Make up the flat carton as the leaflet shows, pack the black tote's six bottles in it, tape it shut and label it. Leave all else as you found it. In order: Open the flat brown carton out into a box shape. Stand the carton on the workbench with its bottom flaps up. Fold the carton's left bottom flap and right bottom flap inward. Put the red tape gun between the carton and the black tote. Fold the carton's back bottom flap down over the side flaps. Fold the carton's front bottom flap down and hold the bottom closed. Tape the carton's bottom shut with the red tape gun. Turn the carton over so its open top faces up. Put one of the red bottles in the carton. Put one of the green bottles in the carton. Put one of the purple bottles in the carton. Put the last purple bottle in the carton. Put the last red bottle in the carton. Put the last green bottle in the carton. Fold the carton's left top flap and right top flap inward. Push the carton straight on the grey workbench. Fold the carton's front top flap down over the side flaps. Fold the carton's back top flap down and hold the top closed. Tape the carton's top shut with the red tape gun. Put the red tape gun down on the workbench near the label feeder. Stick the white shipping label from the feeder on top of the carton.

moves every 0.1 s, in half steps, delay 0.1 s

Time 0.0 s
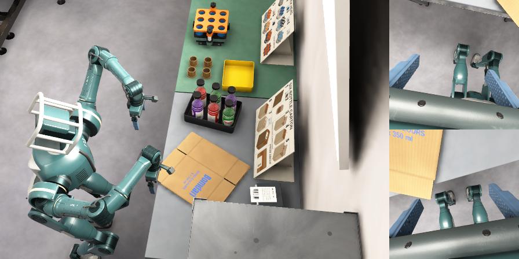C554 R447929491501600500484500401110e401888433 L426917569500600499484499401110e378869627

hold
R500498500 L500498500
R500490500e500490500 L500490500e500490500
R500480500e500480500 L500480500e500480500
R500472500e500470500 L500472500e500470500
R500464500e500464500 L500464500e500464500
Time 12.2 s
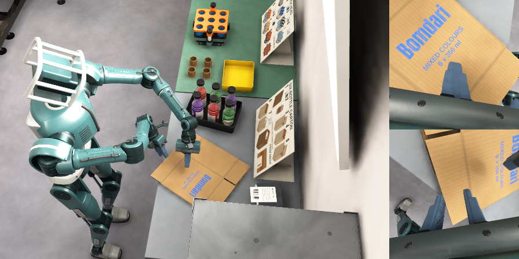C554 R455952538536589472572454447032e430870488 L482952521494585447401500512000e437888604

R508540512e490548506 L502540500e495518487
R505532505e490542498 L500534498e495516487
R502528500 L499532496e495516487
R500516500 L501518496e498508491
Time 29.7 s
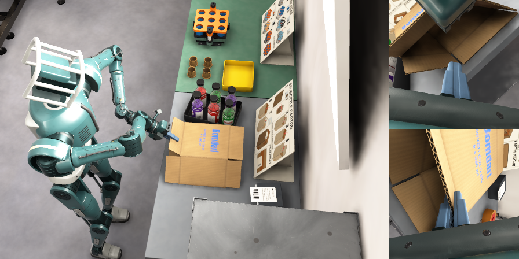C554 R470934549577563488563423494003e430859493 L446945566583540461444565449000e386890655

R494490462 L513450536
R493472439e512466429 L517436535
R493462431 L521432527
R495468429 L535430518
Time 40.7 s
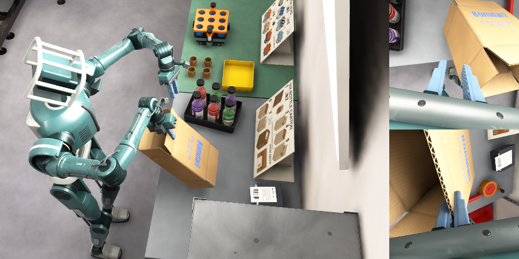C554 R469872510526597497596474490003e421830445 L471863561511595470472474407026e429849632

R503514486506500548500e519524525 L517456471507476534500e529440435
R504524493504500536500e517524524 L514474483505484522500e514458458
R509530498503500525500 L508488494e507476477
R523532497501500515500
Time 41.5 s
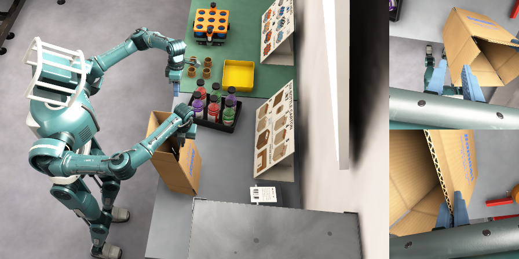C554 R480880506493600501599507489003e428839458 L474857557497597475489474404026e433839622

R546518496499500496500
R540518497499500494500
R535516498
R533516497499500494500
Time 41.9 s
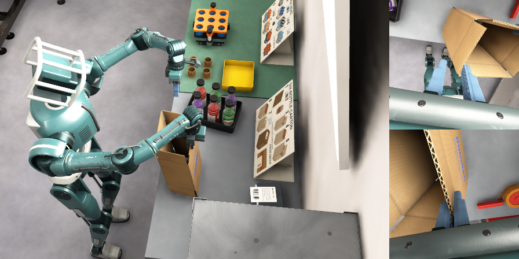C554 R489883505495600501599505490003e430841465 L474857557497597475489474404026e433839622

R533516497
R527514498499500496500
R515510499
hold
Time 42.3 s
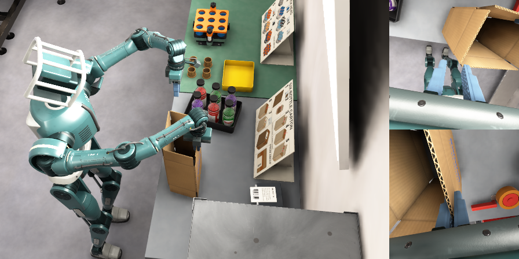C554 R495885505498600501599503490003e431843469 L474857557497597474489474404026e433839622

hold
R510500500498500498539
R518498500499500496500
R518494500498500489500 L500500500
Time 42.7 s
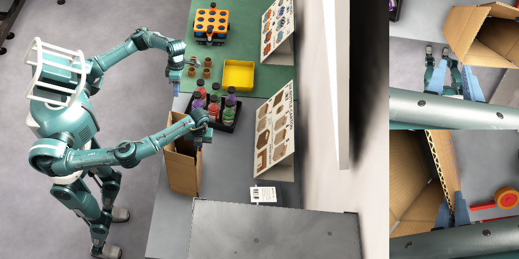C554 R496885505499600500599501490014e431843472 L474857557497597474489474404026e433839622

R513488499500500484500
R505466497499500479500e491470457
R498446498499502479494 L501500496
R493436496500516482500 L505506489
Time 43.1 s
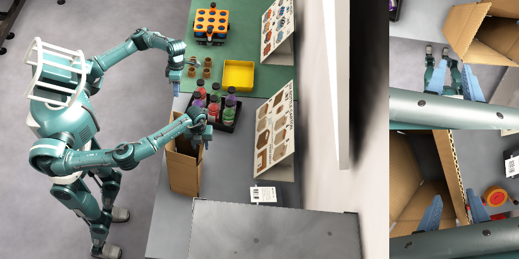C554 R498878504513599499599487489042e429837465 L474857556497597474489474404026e433839622

R488442491505532489500 L509514477
R481460483510550500500 L512520466500498500500
R478480481516562510500 L515520462
R478486479517568514500e494492480 L516518465
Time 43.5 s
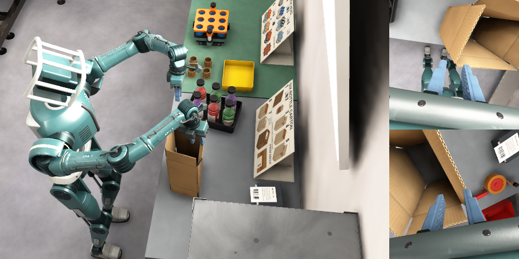C554 R494869502514599501589488455026e427833459 L476860550497597474490474404026e436840617

R478488479517568516500e492492480 L515512471
R478486481517568516500e491496475 L511508478
R478488481517568516500e489498469 L510506482
R478488481517566514500 L508504483
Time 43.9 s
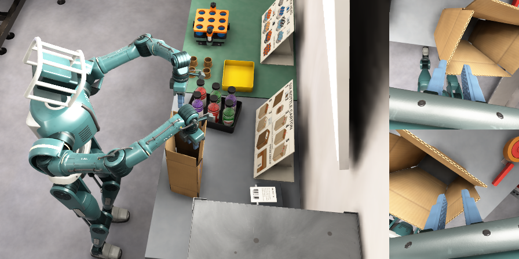C554 R489866497505599510555505417026e425832453 L479863544497597474490474404026e438840612

R478488481517568514500 L505504485
R480486481517568516500 L501504488
R481486483517564516500 L496506489
R485490486514552511500 L496506491
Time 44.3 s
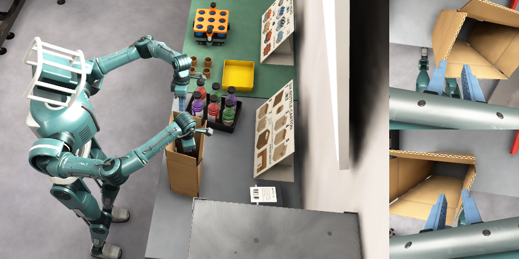C554 R485863493502598522508521403026e422832445 L479864542497597474490474404026e439841610

R490494490510536508500 L496504491
R495496495505518505500
hold
hold
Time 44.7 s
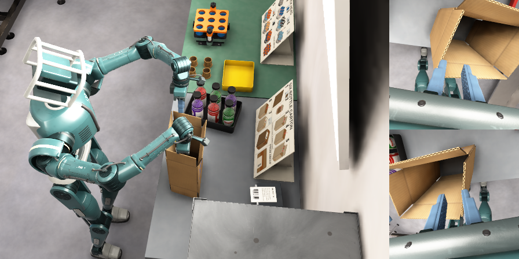C554 R483862492502597526490526404026e421833441 L479864540498597474490474404026e439841610

R500500500500500500500 L500502500
R500500500
L500500500
R500512498e497498495 L501510504
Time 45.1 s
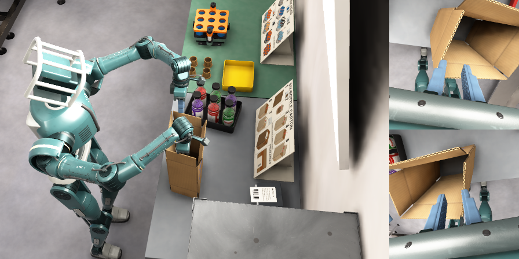C554 R483862492502597526490526404026e421833441 L479864540497597474490474404026e439841610

R499536494 L506530510
R500550492 L508546510
R500554492 L506550508500498500500
R502548500 L502546500
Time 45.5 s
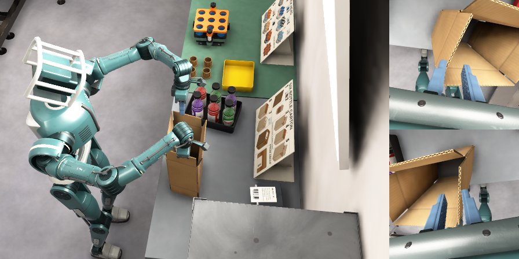C554 R483871490502597526490526404026e420836437 L480873542498597474490474404026e439846613

R503534513 L496532489
R506518526502498498500 L493520476498500502500
R507508534504498499500 L491508467496500501500
R506508538511500498500 L492506461489500502500
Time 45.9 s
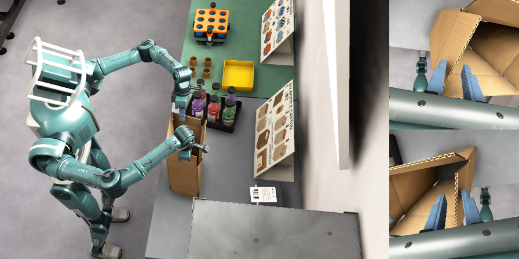C554 R484876495503596527491527404026e422839439 L479878538497596473491473404027e440848611

R504512544519500498500 L496512456481500502500e503512497
R502524546525500499500e502524492 L498522454475500503500
R502538546531500499500 L499534457469500501500
R501544539531500499500 L498542465469500503500
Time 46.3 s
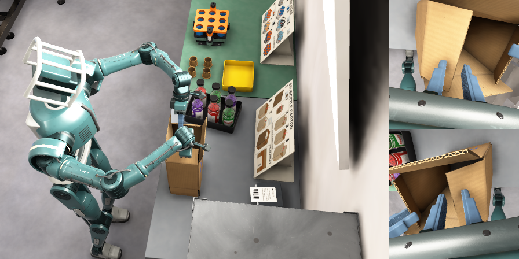C554 R485880504505590543491543410026e422844438 L478882529496590457491457410026e440853612

R500546527527500498500 L498548473473500502500
R498546518521500499500 L500544484479500501500
R497542512 L500542490
R498532508504498501500 L501530494496502501500
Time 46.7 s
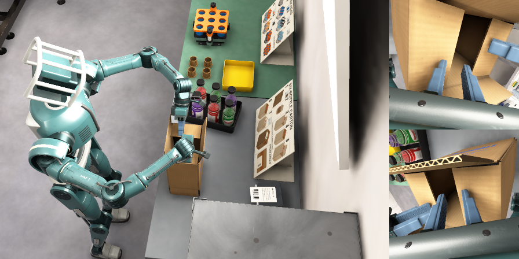C554 R485889507506583555492556417026e422853434 L478891526495583445492445417026e439862616

L501518496
hold
R500504500
hold
R501492496498500502540 L500490502502500500474
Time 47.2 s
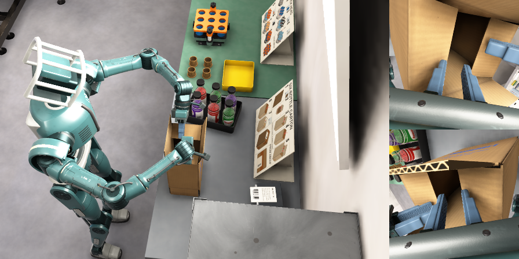C554 R485891508505583556492556417026e422854434 L478892525494583444492444417026e439864616

R502470492491500502540 L500470508508498500500
R501450486485500501540 L503450515515498497500
R501440486481500502540e501446521 L504440517515500497500
R501444494477500503540 L512440521507500497500
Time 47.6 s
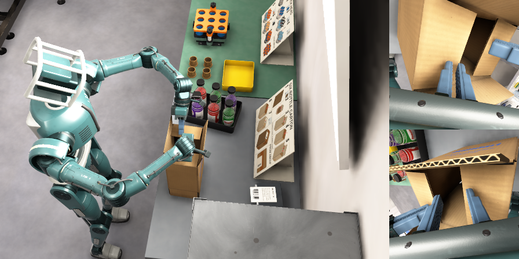C554 R485884506505587549492549413049e423846437 L478885527496587451492450414000e440857614

R502456511471500502540 L527450533495496497500
R501470525467500503540 L542460542482494496500
R501478531467500503539 L549468546475494494500
R501480531467500503500 L552470544471494493500
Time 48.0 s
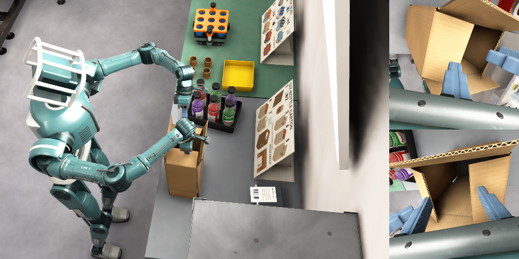C554 R485875509502596529491529405085e426837451 L484874534499583444493445417000e438856618

R502482529467500503500 L552470544471494493500
R500482529469500501500 L549474540473494494500e488512526
R499486524475500503500 L538480533478496497500e492506517
R499490514484500500500 L524486522484496497500
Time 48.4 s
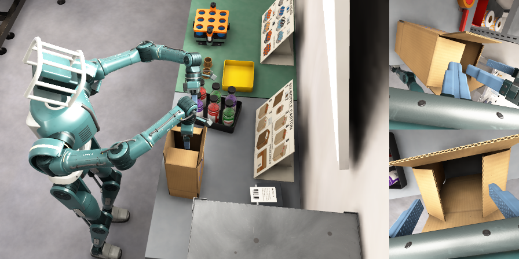C554 R485871515500600505490505401110e427831469 L495869544505570429493429430000e435859623

R501496504 L511492507
R500498500498500500500 L502498498
hold
hold
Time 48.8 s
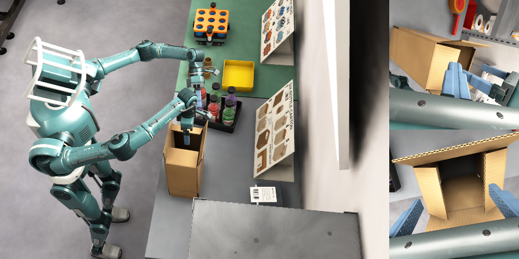C554 R485870516500600500490500400110e427831472 L497867546507566425493426434000e435859624

B500499500
B500497499
B500493497
B500489495
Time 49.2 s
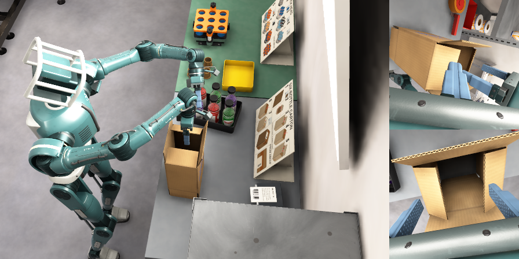C554 R485870516500600500490500401110e427831470 L497867545507566425493426434000e435859622

B500486494
B500483493
B500479492
B500476491
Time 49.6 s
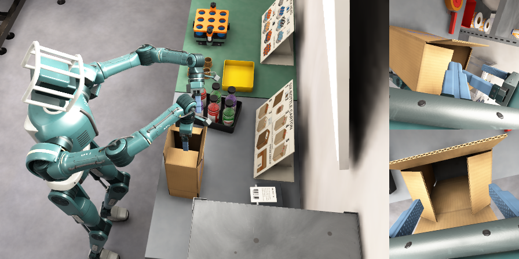C554 R484870506500600500488500401110e425831461 L497867535506566425492426434000e436859613

B501474489
B501471488
B500469487
B500467486
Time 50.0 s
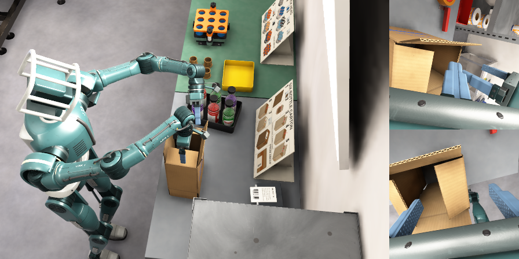C554 R482870490500600500485500401110e421831446 L496867518503566425490426434000e438859598

B500465486
B500464486
B500462485
B500462484
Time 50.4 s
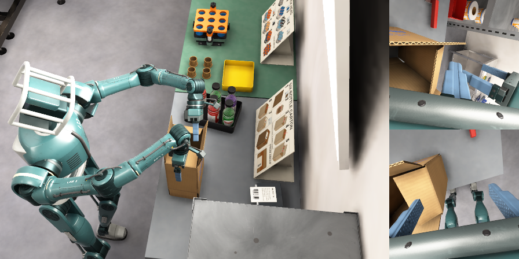C554 R478870468500600500480500402110e415831427 L493867496500566425487426434000e439859578

B500462484
B500462484
B500461484
B500463485
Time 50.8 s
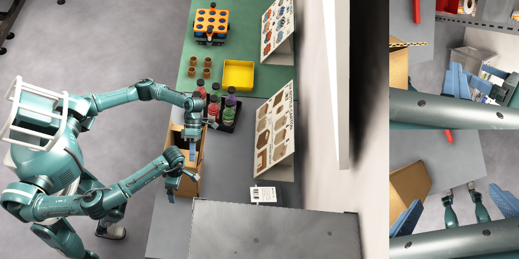C554 R473870445500600500476500403110e408831407 L489867472496566425484426435000e439859556

B500463485
B500465486
B501466487
B501468487
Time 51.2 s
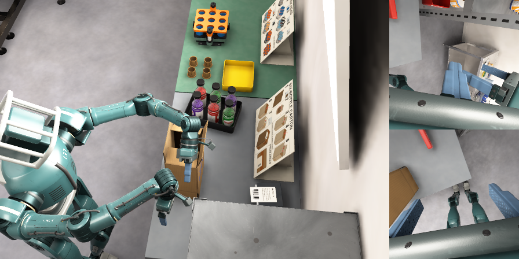C554 R467870424500600500471500404110e401831389 L485867450493566425481426436000e438859537

B500470487
B500473489
B500476490
B500479491
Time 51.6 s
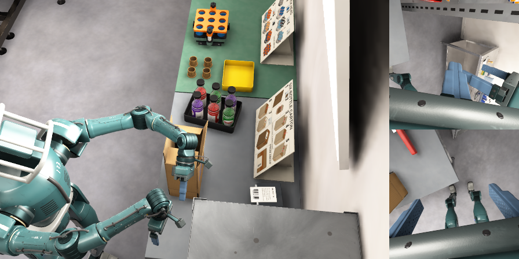C554 R462870407500600500468500405110e395831375 L480867432490566426478426437000e437859522

B500482492
B500485494
B500488496
B500491497
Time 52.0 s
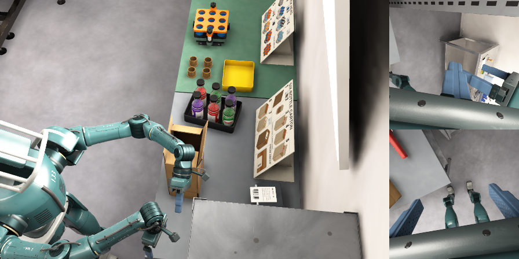C554 R459870397500600500466500406110e391831367 L477867422488566426477426437000e436859513

B500495498
hold
hold
L505518507506516491540
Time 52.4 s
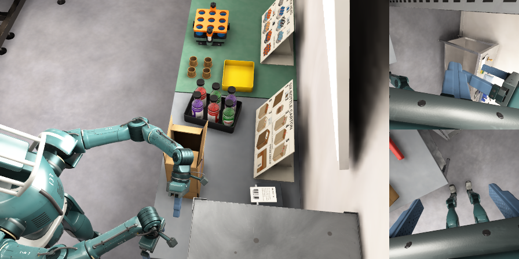C554 R458870394500600500465500406110e390831366 L477867420488566426477426437000e436859511

L508536512512532482540
L511552515518546475540
L516562522521556470540
L519566525523560468533
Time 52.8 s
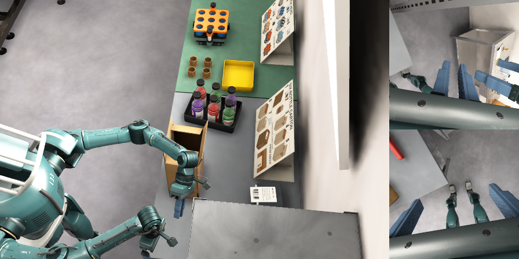C554 R458870395500600500465500406110e390831366 L479876423480576438450437440024e438859504

L519566525523560468500
L519564523524560466500
L521566523524560466500
L523566524524560466500e499496467
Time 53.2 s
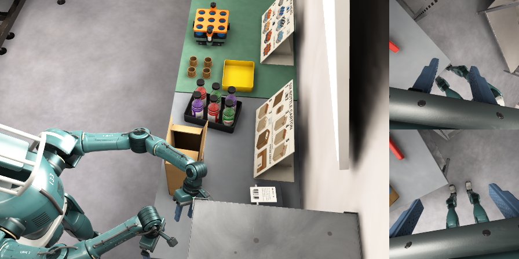C554 R458870395500600500465500406110e390831366 L483890428477590462415463463053e438858494

L523564524523560468500e501500478
L526562522522560466500e501504488
L526560522522560468500
L528558521523558468500
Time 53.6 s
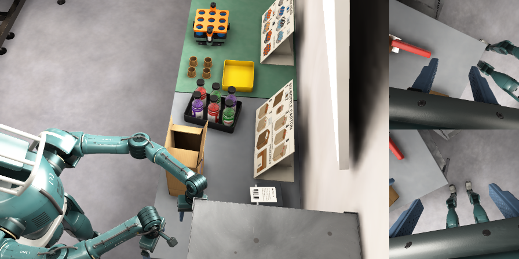C554 R458870394500600500465500406110e390831366 L488904433489599487401489502053e438859490

L528560521524560466500
L527560518522560466500
L527556518522560468500
L527556516523560468500e500510518
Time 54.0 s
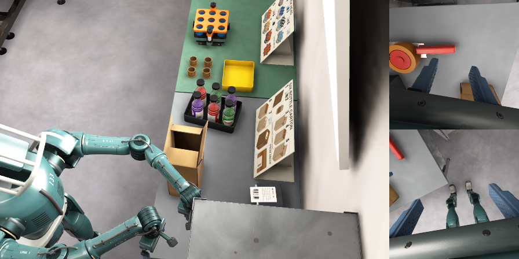C554 R458870395500600500465500406110e390831366 L494917437512599504412509546053e438863493

L528554514522558468500
L528552512522560468500
L528552512522560468500
L526552510522558468500
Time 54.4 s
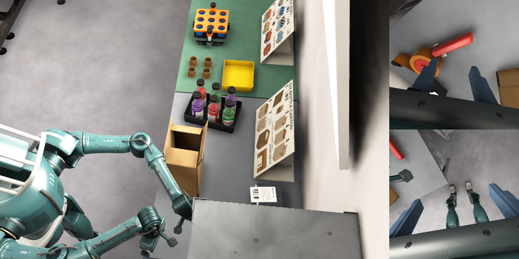C554 R458870395500600500465500406110e390831366 L500929441539591509445515582053e438866498

L525550508522558468500
L523548505522558468500
L521544505521556470500
L516536503516546475500
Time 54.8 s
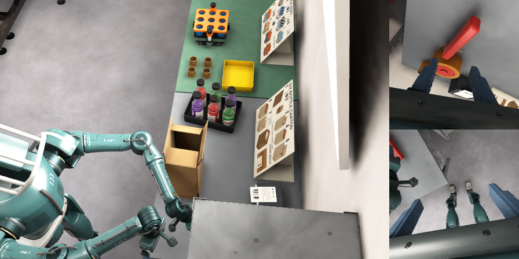C554 R458870395500600500465500406110e390831366 L506940442563578501489507599053e437871504

L512526503510534482500
L506514501506518491500
hold
hold
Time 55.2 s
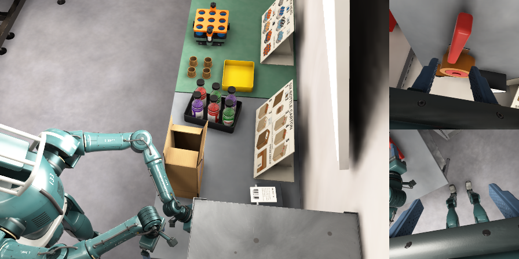C554 R458870395500600500465500406110e390831366 L508945443570571493511500599053e436873506

hold
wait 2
L500498498
hold
hold
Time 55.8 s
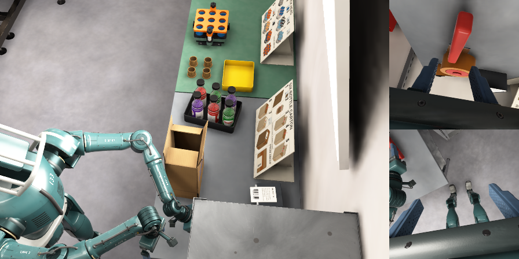C554 R458870395500600500465500406110e390831366 L508944442570571493510500599053e436873506

hold
L516516500
L531534499500498500500
L540544497
L540544495500498500500
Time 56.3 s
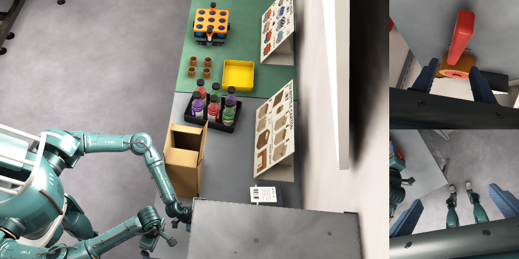C554 R458870395500600500465500406110e390831366 L512949442570571493509500600053e436877500

L538540496
L536536496
L531532497
L527526498
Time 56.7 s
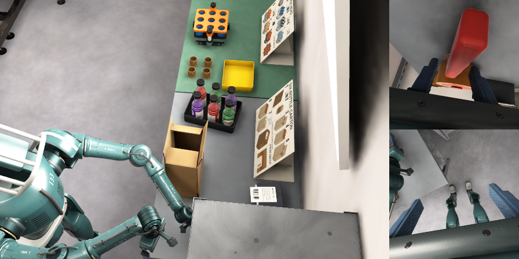C554 R458870395500600500465500406110e390831366 L521957441570571494509500600053e434883490

L515516499
L504504499
hold
L500500500500500500460
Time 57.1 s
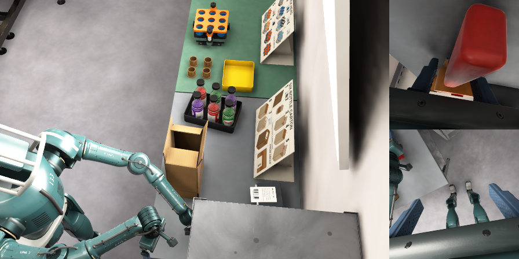C554 R458870395500600500465500406110e390831366 L523960441570571494509500600053e433885486

L500500500500500500460
L500500500500500500460
L500500500500500500460
L500500500500500500467
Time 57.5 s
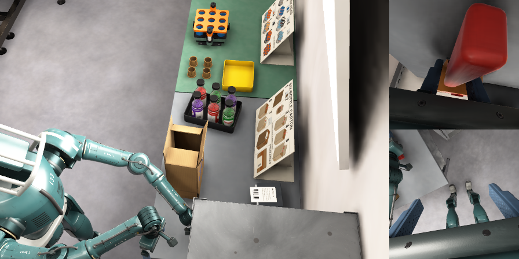C554 R458870395500600500465500406110e390831366 L523960441570571494509500600028e433885486

hold
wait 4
L498502500
hold
hold
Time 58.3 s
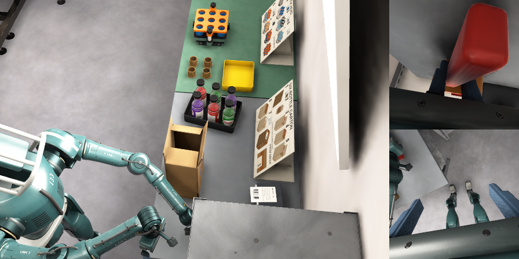C554 R458870395500600500465500406110e390831366 L523960441570571494509500600022e434885486

L498476500
L498448498e514460528
L499424496e515448534
L487416487e513448534
